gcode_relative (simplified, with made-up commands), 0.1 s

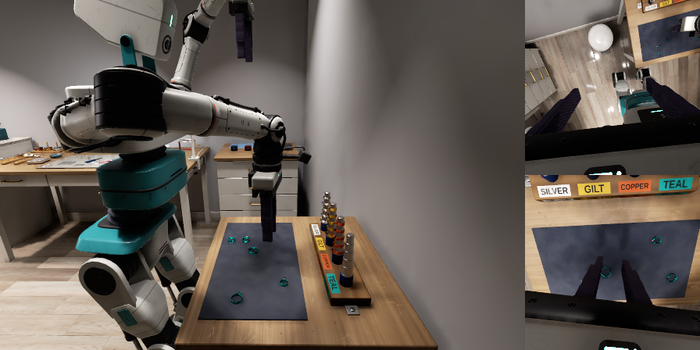R 450 -175 72, 1 0 -100, -10 -99 0, 36. L 340 180 514, 0 0 -100, 0 -100 0, 128. Base. Camera 511 -769 420, -12 94 -31, 99 12 -2

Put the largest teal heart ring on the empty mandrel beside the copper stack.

T1 G91 G1 X-12.3 Y5.0 Z-8.8 A-0.3 B0.0 C-1.5 S36.4
